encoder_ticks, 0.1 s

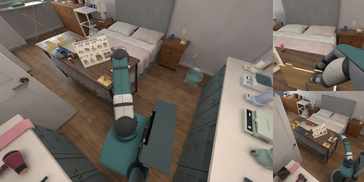R joints 63 56 71 -2 56, 450 -691 1016, 65 -18 -74, -26 -97 1, 0, tips 15 39 125, 21 54 126, 4 54 126. Torso joints 707. Base. Head -70 55. Camera -35 105 1648, 20 -54 -82, -94 -34 0
2767,2691,2859,2025,2688,0,15,39,125,21,54,126,4,54,126,707,0,0,2048,1252,2673

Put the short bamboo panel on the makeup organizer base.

2768,2709,2859,2007,2688,0,15,48,122,21,47,123,4,50,124,707,0,0,2048,1253,2673
